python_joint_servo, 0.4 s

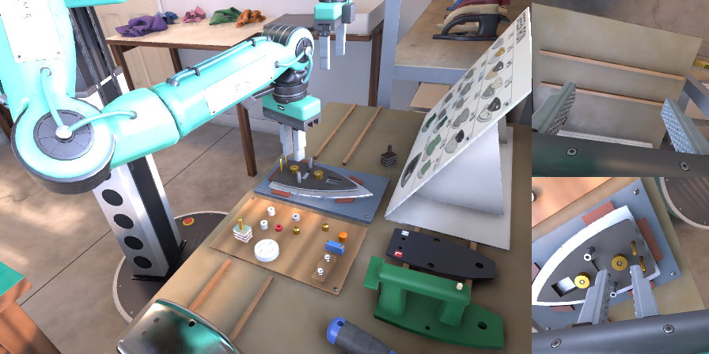R joints 23 37 -51 112 40 -96 2, 441 -192 874, 0 -1 -100, -79 62 0, 22. L joints 82 23 -105 102 -101 74 -118, 515 44 987, -1 0 -100, 33 94 0, 91. Torso joints 801. Base. Camera 528 -794 1254, -20 79 -58, 98 17 -11
right.servo_j([0.394, 0.651, -0.892, 1.955, 0.705, -1.669, 0.027])
right.gripper.move(0.022)
left.servo_j([1.429, 0.409, -1.833, 1.782, -1.767, 1.294, -2.058])
left.gripper.move(0.091)
torso.move(0.801)
base.move(0.000, 0.000, 0.000)

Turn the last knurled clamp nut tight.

right.servo_j([0.552, 0.733, -1.104, 1.962, 0.806, -1.562, -0.804])
